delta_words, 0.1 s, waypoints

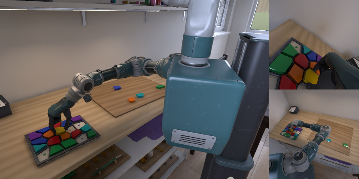R -308 472 599, -11 99 -7, -82 -13 -56, 20, tips 15 22 125, 15 67 126, 6 45 63, -10 43 55, -22 42 51. Base. Camera 503, 1 42 91, 100 -2 0

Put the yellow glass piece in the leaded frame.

R left 1 down 1 near 1 open 2t500498500i500500500m500499501r500499500l500500500 B500500500
